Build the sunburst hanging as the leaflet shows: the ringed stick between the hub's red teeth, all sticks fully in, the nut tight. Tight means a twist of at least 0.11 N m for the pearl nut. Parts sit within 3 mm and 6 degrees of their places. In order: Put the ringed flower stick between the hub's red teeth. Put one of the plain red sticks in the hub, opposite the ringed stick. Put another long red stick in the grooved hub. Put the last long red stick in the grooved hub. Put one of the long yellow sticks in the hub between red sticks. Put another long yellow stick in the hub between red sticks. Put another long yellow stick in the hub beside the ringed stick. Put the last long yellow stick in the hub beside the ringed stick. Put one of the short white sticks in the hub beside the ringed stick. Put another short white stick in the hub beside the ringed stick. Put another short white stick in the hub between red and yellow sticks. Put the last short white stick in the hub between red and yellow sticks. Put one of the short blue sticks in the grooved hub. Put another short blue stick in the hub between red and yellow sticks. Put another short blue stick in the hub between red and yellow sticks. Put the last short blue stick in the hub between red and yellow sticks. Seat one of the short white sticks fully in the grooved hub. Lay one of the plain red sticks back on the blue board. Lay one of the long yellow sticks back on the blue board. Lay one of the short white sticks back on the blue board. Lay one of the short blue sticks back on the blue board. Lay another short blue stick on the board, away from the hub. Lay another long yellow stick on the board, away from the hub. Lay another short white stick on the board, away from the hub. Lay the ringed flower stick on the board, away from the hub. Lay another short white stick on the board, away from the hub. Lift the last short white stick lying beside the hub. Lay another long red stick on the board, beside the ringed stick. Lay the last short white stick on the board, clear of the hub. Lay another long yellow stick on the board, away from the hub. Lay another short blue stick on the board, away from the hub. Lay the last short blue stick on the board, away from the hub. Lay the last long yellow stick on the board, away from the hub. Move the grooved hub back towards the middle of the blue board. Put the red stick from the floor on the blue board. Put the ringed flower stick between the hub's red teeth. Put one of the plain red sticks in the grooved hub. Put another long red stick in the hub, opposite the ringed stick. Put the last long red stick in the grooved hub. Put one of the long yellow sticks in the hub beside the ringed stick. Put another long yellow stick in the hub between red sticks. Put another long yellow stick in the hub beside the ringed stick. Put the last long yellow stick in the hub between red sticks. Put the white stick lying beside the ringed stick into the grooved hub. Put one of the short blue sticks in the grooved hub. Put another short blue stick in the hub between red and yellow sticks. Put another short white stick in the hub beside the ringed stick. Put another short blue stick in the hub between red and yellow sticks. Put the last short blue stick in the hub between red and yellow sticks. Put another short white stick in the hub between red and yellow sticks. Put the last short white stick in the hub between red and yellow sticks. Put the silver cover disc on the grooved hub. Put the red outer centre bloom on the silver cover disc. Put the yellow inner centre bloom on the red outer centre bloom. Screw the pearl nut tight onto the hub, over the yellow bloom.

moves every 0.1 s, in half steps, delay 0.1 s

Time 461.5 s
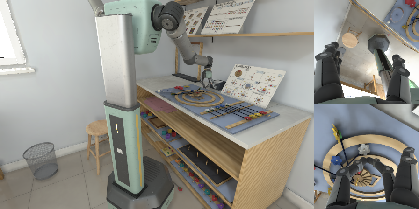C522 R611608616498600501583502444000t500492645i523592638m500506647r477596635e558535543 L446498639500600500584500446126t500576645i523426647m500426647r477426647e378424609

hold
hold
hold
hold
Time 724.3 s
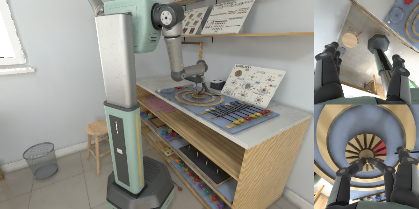C522 R589611585502600501599498515000t500492645i523578645m500509646r477589640e534558516 L446497639500600500584500446126t500576645i523426647m500426647r477426647e378423609

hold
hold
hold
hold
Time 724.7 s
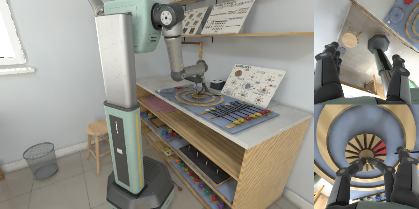C522 R589611585502600501599498515000t500492645i523578645m500509646r477589640e534558516 L446497639500600500584500446126t500576645i523426647m500426647r477426647e378423609

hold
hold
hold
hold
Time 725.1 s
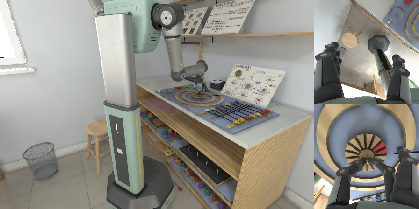C522 R589611585502600501599498515000t500492645i523578645m500509646r477589640e534558516 L446497639500600500584500446126t500576645i523426647m500426647r477426647e378423609

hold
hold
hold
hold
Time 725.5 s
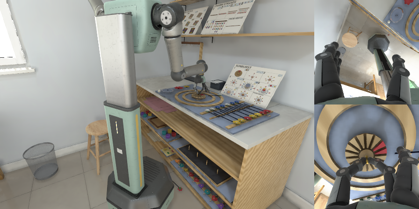C522 R589611585502600501599498515000t500492645i523578645m500509646r477589640e534558516 L446497639500600500584500446126t500576645i523426647m500426647r477426647e378423609

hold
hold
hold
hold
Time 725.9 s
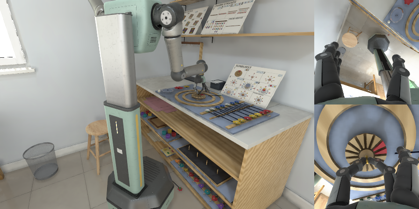C522 R589611585502600501599498515000t500492645i523578645m500509646r477589640e534558516 L446497639500600500584500446126t500576645i523426647m500426647r477426647e378423609

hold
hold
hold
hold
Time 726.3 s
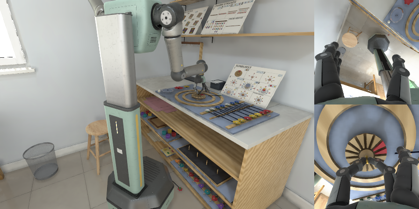C522 R589611585502600501599498515000t500492645i523578645m500509646r477589640e534558516 L446497639500600500584500446126t500576645i523426647m500426647r477426647e378423609

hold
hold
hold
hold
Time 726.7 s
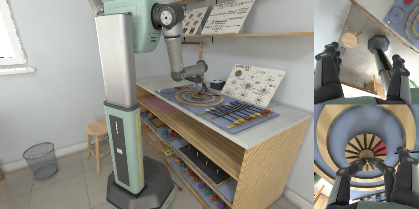C522 R589611585502600501599498515000t500492645i523578645m500509646r477589640e534558516 L446497639500600500584500446126t500576645i523426647m500426647r477426647e378423609

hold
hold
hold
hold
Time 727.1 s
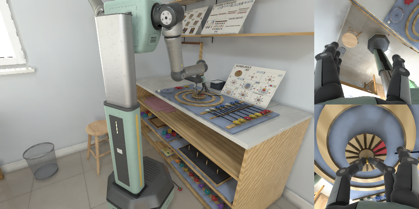C522 R589611585502600501599498515000t500492645i523578645m500509646r477589640e534558516 L446497639500600500584500446126t500576645i523426647m500426647r477426647e378423609

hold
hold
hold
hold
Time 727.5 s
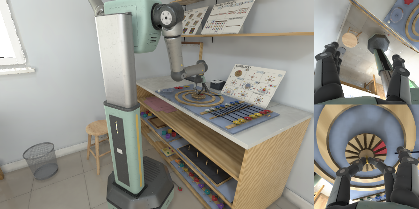C522 R589611585502600501599498515000t500492645i523578645m500509646r477589640e534558516 L446497639500600500584500446126t500576645i523426647m500426647r477426647e378423609

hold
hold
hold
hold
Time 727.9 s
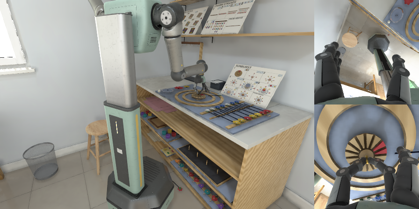C522 R589611585502600501599498515000t500492645i523578645m500509646r477589640e534558516 L446497639500600500584500446126t500576645i523426647m500426647r477426647e378423609

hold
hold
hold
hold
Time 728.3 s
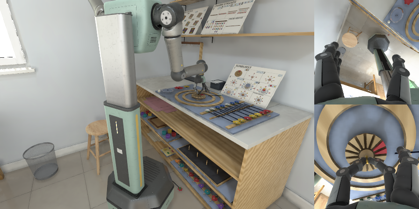C522 R589611585502600501599498515000t500492645i523578645m500509646r477589640e534558516 L446497639500600500584500446126t500576645i523426647m500426647r477426647e378423609

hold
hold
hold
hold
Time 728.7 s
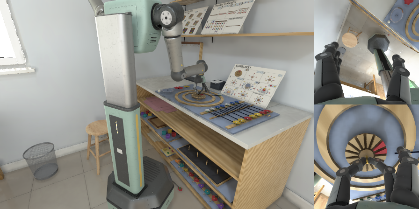C522 R589611585502600501599498515000t500492645i523578645m500509646r477589640e534558516 L446497639500600500584500446126t500576645i523426647m500426647r477426647e378423609

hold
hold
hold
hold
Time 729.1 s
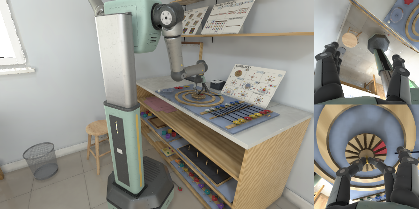C522 R589611585502600501599498515000t500492645i523578645m500509646r477589640e534558516 L446497639500600500584500446126t500576645i523426647m500426647r477426647e378423609

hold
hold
R501498497499502498500
R499500498501502497500
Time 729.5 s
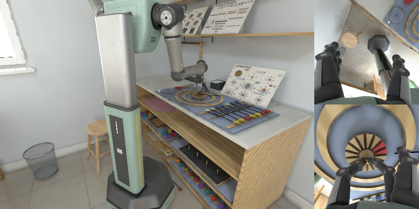C522 R589611585502600501599497515000t500492645i523578645m500509646r477589640e535558516 L446497639500600500584500446126t500576645i523426647m500426647r477426647e378423609

R499500498502502495500
R499500498502502495500
R501500497502502495500
R501500497
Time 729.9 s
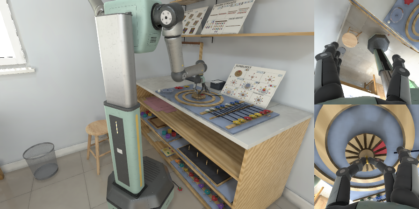C522 R589611585507600502599493513000t500492645i523578645m500509646r477589640e535558513 L446497639500600500584500446126t500576645i523426647m500426647r477426647e378423609

hold
hold
hold
hold
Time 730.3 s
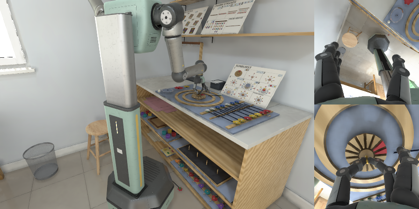C522 R589611585507600502599493513000t500492645i523578645m500509646r477589640e535558513 L446497639500600500584500446126t500576645i523426647m500426647r477426647e378423609

hold
hold
R499498498
hold
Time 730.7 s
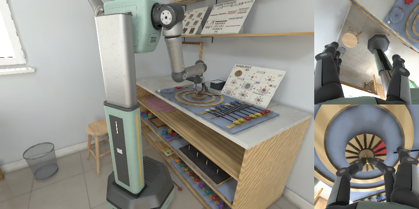C522 R589611585507600502599493513000t500492645i523578645m500509646r477589640e535558513 L446497639500600500584500446126t500576645i523426647m500426647r477426647e378423609

Rt500510496m500479489
hold
hold
hold
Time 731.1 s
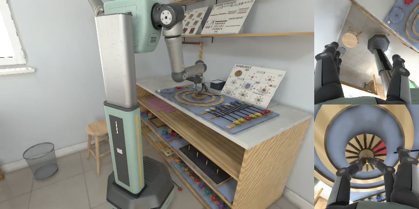C522 R589611585507600502599493513000t500491645i523578645m500508646r477589640e535558513 L446497639500600500584500446126t500576645i523426647m500426647r477426647e378423609

hold
hold
hold
hold
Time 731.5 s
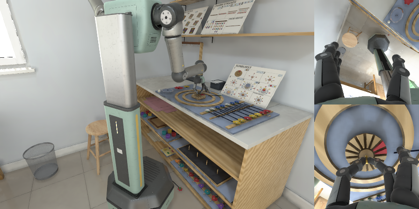C522 R589611585507600502599493513000t500491645i523578645m500508646r477589640e535558513 L446497639500600500584500446126t500576645i523426647m500426647r477426647e378423609

hold
hold
hold
hold
